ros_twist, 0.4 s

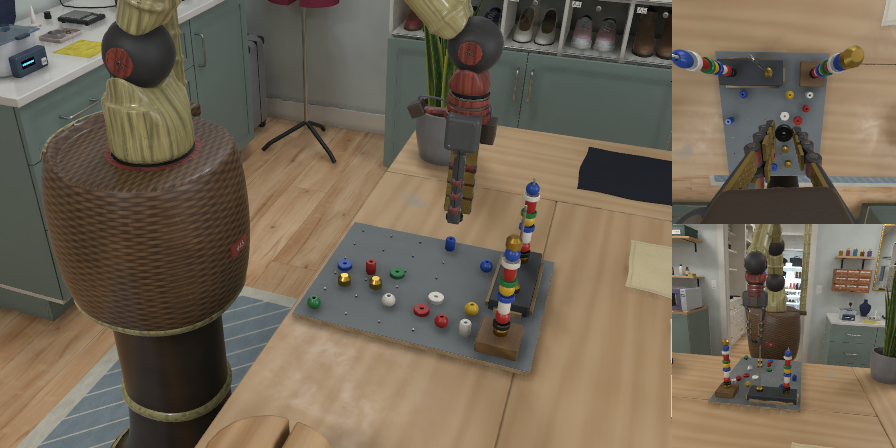R 624 0 214, -1 -1 -100, 5 -100 1, 27. Base. Camera 801 -1042 833, -30 79 -53, 94 35 0

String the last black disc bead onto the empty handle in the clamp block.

twist: {linear: {x: 0.210, y: 0.082, z: 0.101}, angular: {x: 0.01, y: 0.00, z: -0.13}}
gripper: {position: 0.018}
cmd_vel: {linear: {x: 0.000, y: 0.000}, angular: {z: 0.000}}
